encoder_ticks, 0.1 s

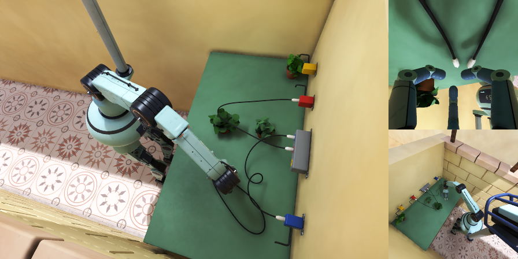R joints 23 63 63 -160 -81 -42, 507 -140 51, -31 47 -83, -95 -22 22, 33, tips 0 -24 133, 21 13 133, -21 13 133. Torso joints 314. Base. Camera 654 -472 1043, -26 42 -87, 95 28 -15
2313,2764,2762,229,1132,1569,33,0,-24,133,21,13,133,-21,13,133,314,0,0,2048

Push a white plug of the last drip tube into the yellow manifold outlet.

2310,2810,2745,257,1118,1568,33,0,-24,132,21,12,132,-21,13,133,314,0,0,2048
